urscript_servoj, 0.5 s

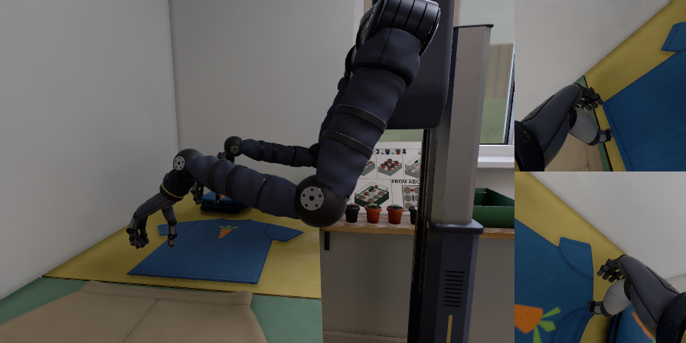R joints 21 16 -21 87 9 -67 20, 600 -194 885, 0 0 -100, 100 1 0, 54, tips 15 13 124, 21 82 125, 4 81 125, -12 82 122, -28 84 109. L joints 21 14 -22 88 6 -68 23, 596 174 883, 0 0 -100, -100 -1 0, 54, tips 15 -12 124, 21 -81 125, 4 -81 125, -12 -82 122, -28 -84 109. Torso joints 826. Base. Camera 203 848 1183, 19 -97 -17, -98 -19 -2
servoj([0.3719, 0.2713, -0.3645, 1.5185, 0.1644, -1.1667, 0.3526]) # right
rq_move(112) # right
set_thumb([0.015, 0.013, 0.124]) # right
set_index([0.021, 0.082, 0.125]) # right
set_middle([0.004, 0.081, 0.125]) # right
set_ring([-0.012, 0.082, 0.122]) # right
set_little([-0.028, 0.084, 0.109]) # right
servoj([0.3664, 0.2363, -0.3881, 1.5275, 0.1115, -1.1805, 0.4062]) # left
rq_move(113) # left
set_thumb([0.015, -0.012, 0.124]) # left
set_index([0.021, -0.081, 0.125]) # left
set_middle([0.004, -0.081, 0.125]) # left
set_ring([-0.012, -0.082, 0.122]) # left
set_little([-0.028, -0.084, 0.109]) # left
set_torso([0.826])
set_base([0.000, 0.000, 0.0000])

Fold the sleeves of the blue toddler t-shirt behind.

servoj([0.3664, 0.2354, -0.3794, 1.3168, 0.1330, -0.9688, 0.3462]) # right
set_index([0.021, 0.081, 0.125]) # right
set_little([-0.027, 0.084, 0.109]) # right
servoj([0.3599, 0.2000, -0.4014, 1.3323, 0.0710, -0.9952, 0.4186]) # left
rq_move(112) # left
set_thumb([0.015, -0.013, 0.124]) # left
set_little([-0.027, -0.084, 0.110]) # left
